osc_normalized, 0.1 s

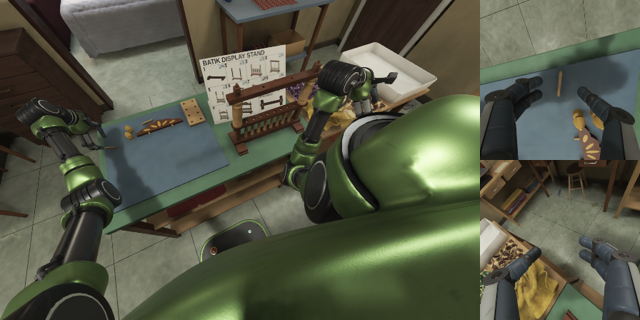R 273 -617 280, -46 -60 -65, -62 75 -25, 58, tips 0 -38 145, 12 37 147, -12 37 147. L 758 362 70, -6 2 -100, 94 -33 -6, 54, tips 0 36 146, 12 -35 147, -12 -35 147. Base. Head -26 61. Camera 93 -29 673, 43 -21 -88, -43 -90 0

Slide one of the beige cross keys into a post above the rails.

[0.000, 0.000, 0.000, 0.000, 0.000, 0.000, 0.06, 0.000, 0.000, 0.000, 0.000, 0.000, 0.000, 0.000, 0.000, 0.000, 0.000, 0.000, -0.049, 0.000, 0.000, 0.000, 0.30, 0.000, 0.000, 0.000, 0.000, 0.000, 0.000, 0.000, 0.000, 0.000, 0.000, 0.000, 0.000, 0.000, 0.000]
